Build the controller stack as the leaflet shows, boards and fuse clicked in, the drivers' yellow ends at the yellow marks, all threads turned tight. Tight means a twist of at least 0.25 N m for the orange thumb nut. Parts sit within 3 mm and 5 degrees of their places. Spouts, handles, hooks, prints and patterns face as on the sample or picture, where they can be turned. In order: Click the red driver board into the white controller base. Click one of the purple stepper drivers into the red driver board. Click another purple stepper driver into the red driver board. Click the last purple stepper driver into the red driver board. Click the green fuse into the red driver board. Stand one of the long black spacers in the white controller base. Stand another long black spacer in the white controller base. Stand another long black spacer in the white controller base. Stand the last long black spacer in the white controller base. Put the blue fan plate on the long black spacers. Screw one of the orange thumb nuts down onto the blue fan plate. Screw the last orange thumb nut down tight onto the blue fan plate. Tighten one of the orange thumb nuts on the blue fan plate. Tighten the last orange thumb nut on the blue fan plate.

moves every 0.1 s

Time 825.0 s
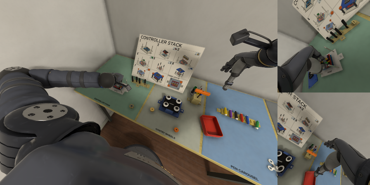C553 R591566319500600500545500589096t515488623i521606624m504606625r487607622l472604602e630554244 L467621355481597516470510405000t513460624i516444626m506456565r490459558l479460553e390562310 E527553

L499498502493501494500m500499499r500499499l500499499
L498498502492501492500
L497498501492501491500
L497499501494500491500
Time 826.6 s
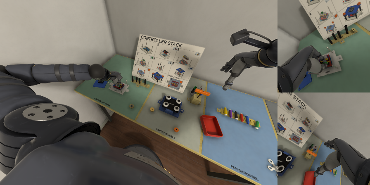C553 R591566319500600500545500589096t515488623i521606624m504606625r487607622l472604602e630554244 L466620356505600498470499404000t513460624i516444625m507455564r490458557l478459552e384553303 E527553

L500500500500500499500
L500499500499499498500
L500499499499499497500
L500500500499499496500
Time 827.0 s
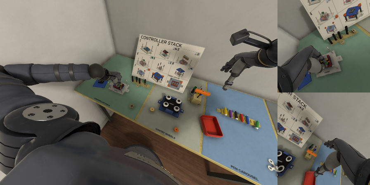C553 R591566319500600500545500589096t515488623i521606624m504606625r487607622l472604602e630554244 L467620355507600497471499404000t513460624i516444625m507455564r490458557l478459552e383552302 E527553

hold
hold
hold
L500500500
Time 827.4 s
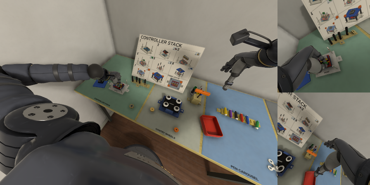C553 R591566319500600500545500589096t515488623i521606624m504606625r487607622l472604602e630554244 L467620355509599496472499404000t513460624i516444625m507455564r490458557l478459552e383552302 E527553

hold
hold
L500499500500499500500
hold
